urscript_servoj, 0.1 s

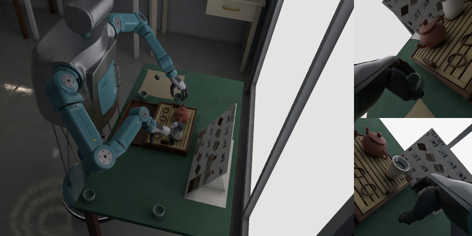R joints 51 35 -80 120 16 -77 68, 409 -79 121, 0 0 -100, 96 27 0, 78, tips 15 0 124, 21 93 126, 4 93 126. L joints 23 69 -55 111 29 -36 44, 409 327 65, 0 1 -100, -97 25 0, 43, tips 15 -17 124, 22 -75 125, 4 -75 125. Torso joints 354. Base. Camera 602 -1047 1280, -9 70 -71, 97 21 8
servoj([0.8867, 0.6163, -1.4027, 2.0878, 0.2873, -1.3466, 1.1864]) # right
rq_move(48) # right
set_thumb([0.015, 0.000, 0.124]) # right
set_index([0.021, 0.093, 0.126]) # right
set_middle([0.004, 0.093, 0.126]) # right
servoj([0.4090, 1.2044, -0.9624, 1.9326, 0.5030, -0.6335, 0.7702]) # left
rq_move(140) # left
set_thumb([0.015, -0.017, 0.124]) # left
set_index([0.022, -0.075, 0.125]) # left
set_middle([0.004, -0.075, 0.125]) # left
set_torso([0.354])
set_base([0.000, 0.000, 0.0000])

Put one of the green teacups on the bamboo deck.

servoj([0.8865, 0.6163, -1.4029, 2.0889, 0.2865, -1.3476, 1.1869]) # right
set_thumb([0.015, 0.001, 0.125]) # right
set_index([0.021, 0.093, 0.125]) # right
servoj([0.4002, 1.3124, -0.9301, 2.0788, 0.5286, -0.6804, 0.8211]) # left
rq_move(180) # left
set_thumb([0.016, -0.029, 0.122]) # left
set_index([0.021, -0.067, 0.124]) # left
set_middle([0.004, -0.071, 0.124]) # left
set_base([0.000, 0.000, 0.0001])
